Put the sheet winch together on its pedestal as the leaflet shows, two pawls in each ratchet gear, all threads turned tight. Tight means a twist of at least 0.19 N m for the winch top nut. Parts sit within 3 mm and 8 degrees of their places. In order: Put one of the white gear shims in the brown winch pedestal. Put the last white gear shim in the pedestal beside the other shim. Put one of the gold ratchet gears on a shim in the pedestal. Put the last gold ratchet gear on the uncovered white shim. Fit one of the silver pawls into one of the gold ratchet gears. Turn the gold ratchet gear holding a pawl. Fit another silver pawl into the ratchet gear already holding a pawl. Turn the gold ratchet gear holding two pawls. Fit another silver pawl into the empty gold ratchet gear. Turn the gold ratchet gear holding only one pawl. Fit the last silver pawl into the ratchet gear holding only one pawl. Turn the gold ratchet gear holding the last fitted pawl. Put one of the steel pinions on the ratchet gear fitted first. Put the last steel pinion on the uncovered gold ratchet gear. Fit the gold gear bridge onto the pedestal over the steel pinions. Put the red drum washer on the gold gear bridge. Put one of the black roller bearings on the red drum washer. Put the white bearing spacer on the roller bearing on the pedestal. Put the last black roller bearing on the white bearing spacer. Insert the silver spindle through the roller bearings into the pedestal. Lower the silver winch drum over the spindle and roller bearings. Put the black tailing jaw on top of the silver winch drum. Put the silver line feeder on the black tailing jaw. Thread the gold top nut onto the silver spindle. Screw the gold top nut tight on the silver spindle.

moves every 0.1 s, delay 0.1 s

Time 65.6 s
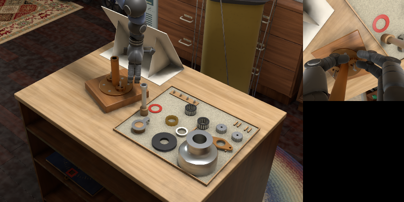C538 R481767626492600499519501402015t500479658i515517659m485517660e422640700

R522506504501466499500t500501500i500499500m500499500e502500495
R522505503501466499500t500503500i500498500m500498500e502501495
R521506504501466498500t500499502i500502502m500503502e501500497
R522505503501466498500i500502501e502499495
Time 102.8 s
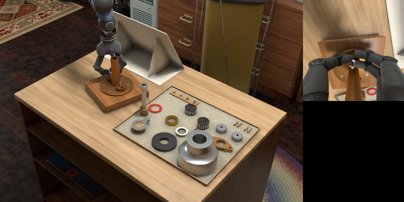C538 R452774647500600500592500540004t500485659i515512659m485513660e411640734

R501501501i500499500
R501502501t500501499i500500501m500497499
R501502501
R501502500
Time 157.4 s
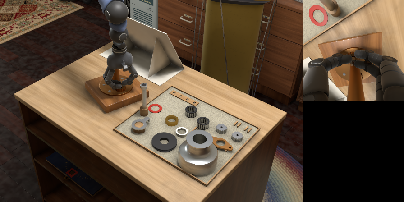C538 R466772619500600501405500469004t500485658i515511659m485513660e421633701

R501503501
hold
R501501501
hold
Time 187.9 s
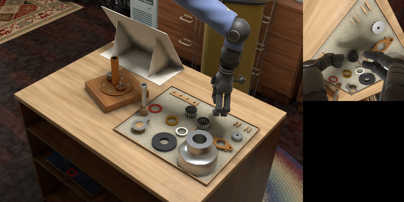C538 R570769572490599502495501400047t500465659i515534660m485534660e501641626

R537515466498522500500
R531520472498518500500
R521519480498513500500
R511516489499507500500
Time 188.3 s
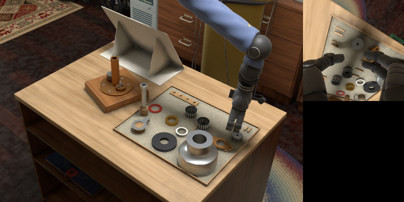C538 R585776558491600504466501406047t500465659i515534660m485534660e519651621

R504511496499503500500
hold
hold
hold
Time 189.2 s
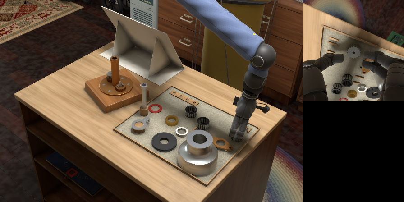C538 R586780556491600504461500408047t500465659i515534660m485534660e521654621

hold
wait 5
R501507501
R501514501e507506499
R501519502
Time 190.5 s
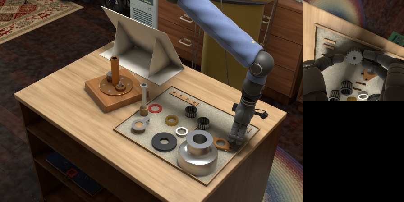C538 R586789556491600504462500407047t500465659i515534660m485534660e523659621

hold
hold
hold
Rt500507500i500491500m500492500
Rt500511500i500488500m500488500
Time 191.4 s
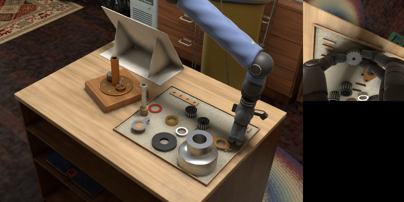C538 R586789556491600503462500407035t500470659i515529661m485527661e523659621

Rt500508496i500492496m500495497
Rt500509497i500490497m500493498
Ri500491497
hold
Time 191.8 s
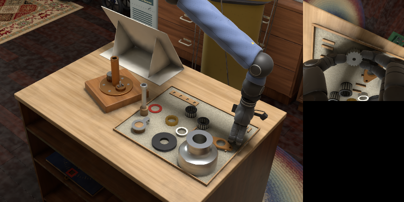C538 R586789557491600503462500407033t500472658i515528660m485526659e523659621

hold
R501498501
R500496501
R493490505500501500500
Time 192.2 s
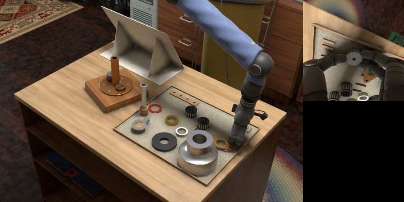C538 R586789557491600503462500407033t500472658i515528660m485526659e522658621

R484485510
R472480516500502500500
R462479522501503500500e457483510
R457478525501503500500e453481513
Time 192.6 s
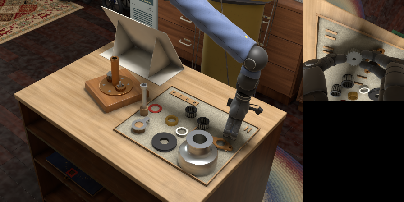C538 R577782561491600503460499408033t500472658i515528660m485526659e507653624

R456478526501503500500e452483516
R455478526501504500500e450491520
R455479527501504500500e448504525
R454479527501503500500e446515530
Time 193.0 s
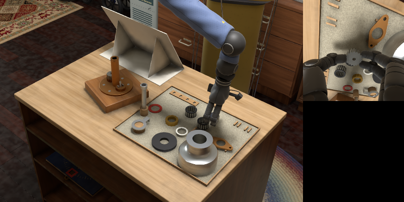C538 R558773572492600504455500411033t500472658i515528660m485526659e484649634

R454479527501503500500e450520532
R454480526501503500500e454511532
R454479524501503500500e458491530
R457481523e464486527
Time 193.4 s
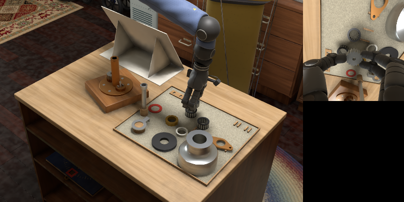C538 R538763583493600504452500413033t500472658i515528660m485526659e463652648

R474487515501502500500e479488516
R492496506e494497505
R501500500501500501500e502501498
Re502498498
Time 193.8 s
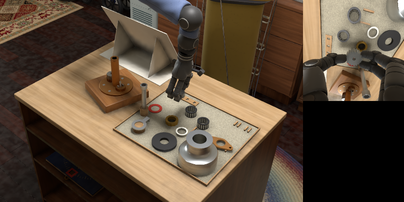C538 R528759589493600505450500414033t500472658i515528660m485526659e457649653

R501500501
hold
hold
hold
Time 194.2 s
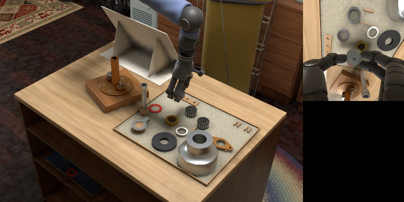C538 R528759588492600505450500413033t500472658i515528660m485526659e457648653

R496497504e496490503
R489494508500499500500e491477507
R478488514
R469484519500498500500
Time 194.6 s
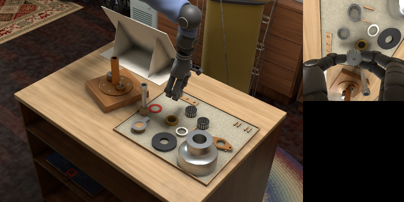C538 R524757591492600505451500413033t500472658i515528660m485526659e453642656

R462482523500498500500
R460481524
R460483525501501500500
R459488525501503501500
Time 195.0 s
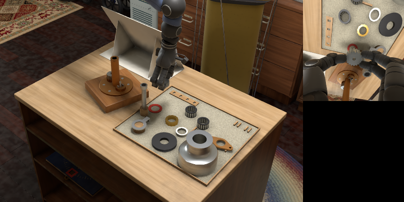C538 R508750600492600504452500412033t500472658i515528660m485526659e439638671

R458496525501505501500
R459504525501506501500
R459512525500506500500
R460518525500506500500
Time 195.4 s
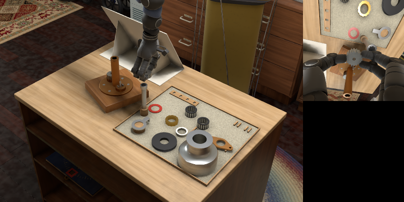C538 R490749611492600505446500416033t500472658i515528660m485526659e428639687

R460521525500506501500
R462521524500506501500
R467521521500506501500
R473520518500505500500
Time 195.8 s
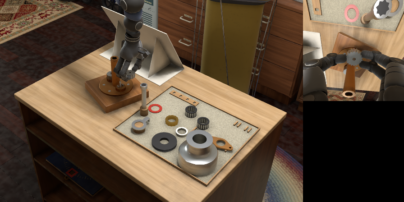C538 R472758621492600506439500421033t500472658i515528660m485526659e421644702

R483515511
R492510506
R498504502500500501500
hold
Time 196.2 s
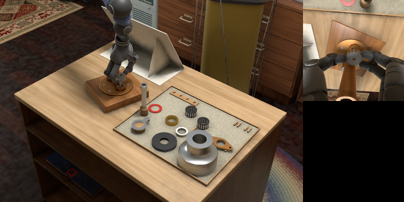C538 R465765625493600507436501423033t500472658i515528660m485526659e419646706

hold
hold
hold
hold
R502499501
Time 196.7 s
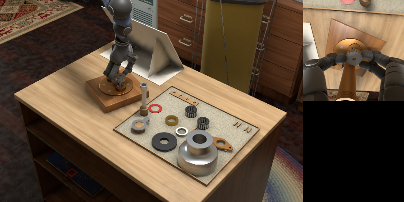C538 R465765625492599507436500423033t500472658i515528660m485526659e419646706

hold
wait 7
R501503500499500500500
R500508500e500498500
R499510500e501495497
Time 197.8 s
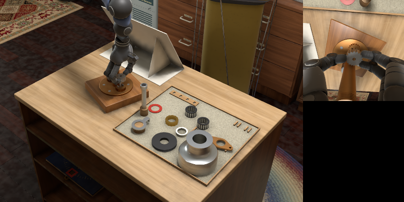C538 R465766625492600506436500423033t500472658i515528660m485526659e420646706

R500508499e501493496
R501506500
R501503501
R501502501
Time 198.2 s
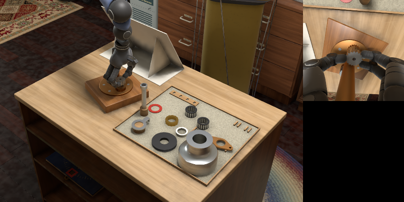C538 R465769624493600506436500423033t500472658i515528660m485526659e420645704

hold
R501502501
hold
hold
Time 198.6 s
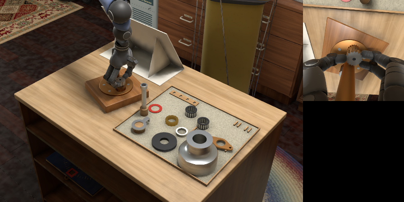C538 R465770624493600506436500423033t500472658i515528660m485526659e420645704

R502500500
hold
hold
R502502501
R502505501500500501500
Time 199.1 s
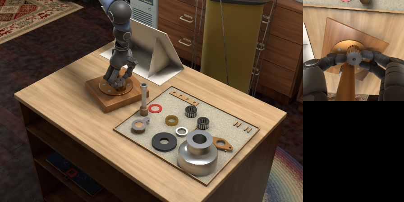C538 R465771624493600506436500423033t500472658i515528660m485526659e420645704

R501508501
R501508500501500501500
R501505500
R501502500
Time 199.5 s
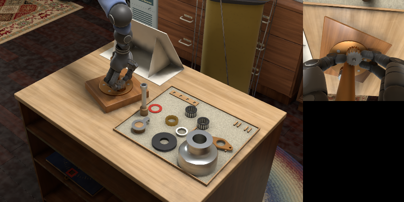C538 R465774624492599507436500423033t500472658i515528660m485526660e421647702

R501501501
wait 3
Rt500505498i500495499m500497499
Rt500501500i500499500m500499500
Rt500498500i500501500m500501500
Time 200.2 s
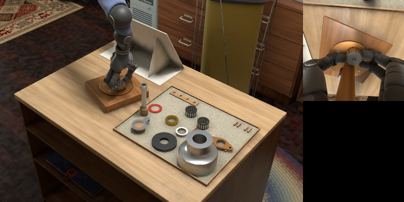C538 R465774624491599507436500423034t500471658i515529660m485526660e421647702

Rt500497500i500503500m500503500
Rt500496500i500504500m500504500
Rt500493502i500508504m500509503
Rt500491509i500515517m500516516
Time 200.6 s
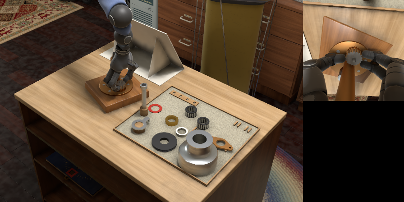C538 R465774624491599507436500423043t500466659i515533661m485531661e421647702

Rt500482517i500521517m500520517
Rt500475515i500518510m500524512
Rt500478508i500516503m500518504
hold
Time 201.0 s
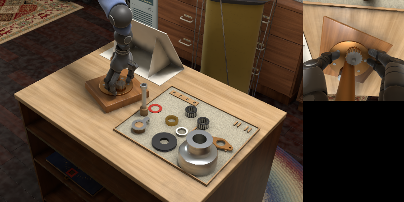C538 R465774624491599507436500423095t500440677i515557678m485558678e421647702

hold
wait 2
R501499501
R501496501
R502488500
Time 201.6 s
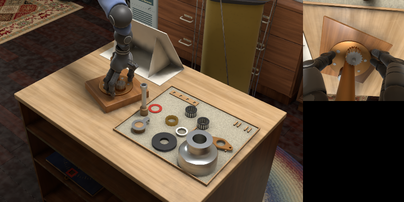C538 R465774625491599507436500423104t500436677i515563678m485563678e421647703

R503476499e499481500
R506466497500498500500e500471497
R513458492500495500500e501473494
R521457486500492500500e505478488
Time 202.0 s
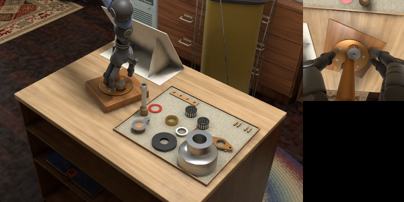C538 R466763623491599506438499422104t500436677i515563678m485563678e421637702

R528458480500488499500
R533461476500486499500
R535462475500486499500
R537467474500485499500e519473469
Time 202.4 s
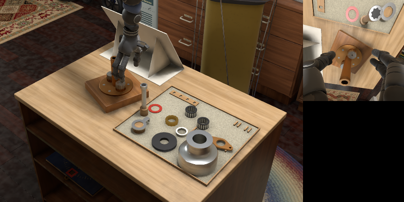C538 R478745614492600503452499412104t500436677i515563678m485563678e426630692

R539475473500484499500e526460463
R541486471500483499500e532456459
R543498469500482499500e535465458
R544509468500481498500e533486460
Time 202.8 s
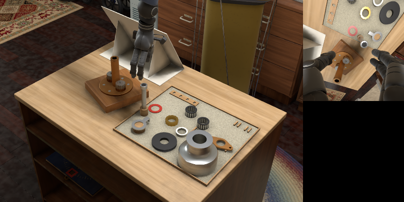C538 R495736602492600502476500403105t500436677i515563678m485563678e439613675

R544515468500481498500e531501462
R543517469499481498500
R543518469499481498500
R544519470499482498500e534510465
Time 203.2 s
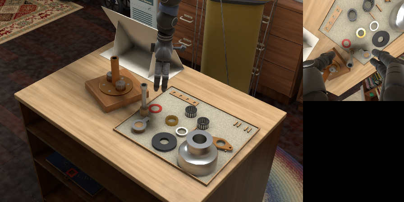C538 R513742588494600500504500400105t500436677i515563678m485563678e453615658

R544519469499482498500
R544519469499481499500
R544520470499481499500e533522471
R543520470500482498500e537521471
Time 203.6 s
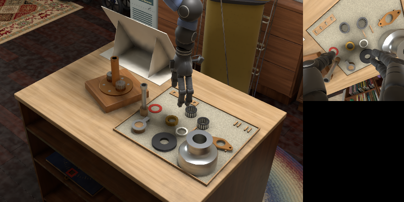C538 R532750574496600499532500405105t500436677i515563678m485563678e469620644

R543520469500482498500
R544518469499482499500
R544518469499481499500
R543520470500482499500e550513475
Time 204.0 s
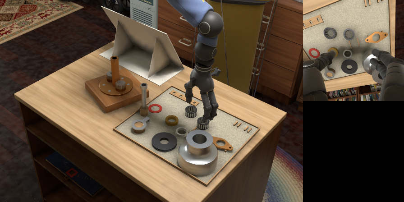C538 R550758560499600499556500417105t500436677i515563678m485563678e488627632

R541522471500483499500e551514477
R534525476500485499500e543519482
R524531483499490499500e532523487
R514530491499494499500
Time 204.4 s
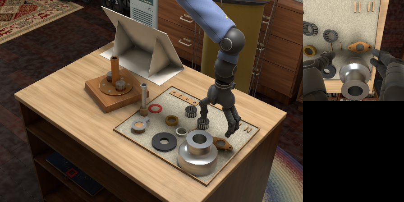C538 R566768548500600501574500433105t500436677i515563678m485563678e507634623

R506523497
R501514500
hold
hold
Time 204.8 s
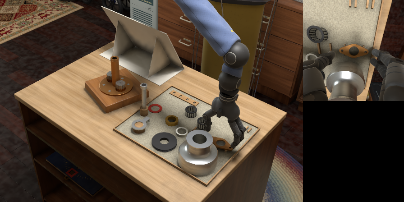C538 R568777546501600501577500436105t500436677i515563678m485563678e510639623

hold
R501500501
hold
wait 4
R501506501
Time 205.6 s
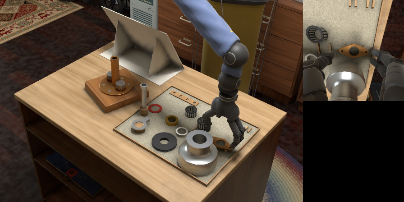C538 R568777546501600500577499436105t500436677i515563678m485563678e510639623

R501513502
R501518502
R501519501
R502515502
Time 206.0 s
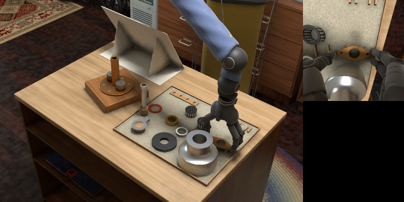C538 R568784547501600500576499436105t500436677i515563678m485563678e511644623

R502508501
hold
R501501501
hold
hold
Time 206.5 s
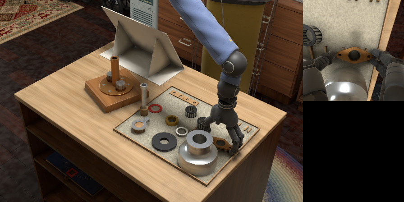C538 R568786547501600500577499436105t500436677i515563678m485563678e511645623

hold
Rt500508500i500496500m500496500
Ri500489500m500489500
Rt500502500
Rt500505500i500498500m500498500
Rt500516500i500495500m500495500
